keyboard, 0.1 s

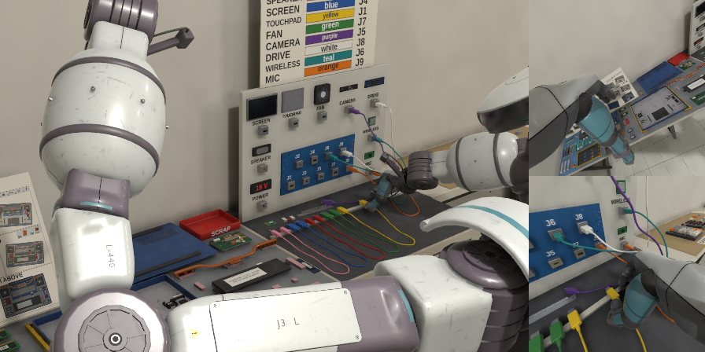R 309 880 1960, -56 82 16, 25 -1 97, 20, tips 24 30 134, 26 87 135, 9 54 93. L -241 405 1096, 0 100 0, 63 0 -78, 119, tips 21 14 152, 30 -130 154, 6 -130 154. Base. Camera 887, 1 38 93, 100 -1 0

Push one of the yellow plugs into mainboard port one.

R> a4 r3 s4 e1 x1 thumb 0 2 0 index 0 -2 0
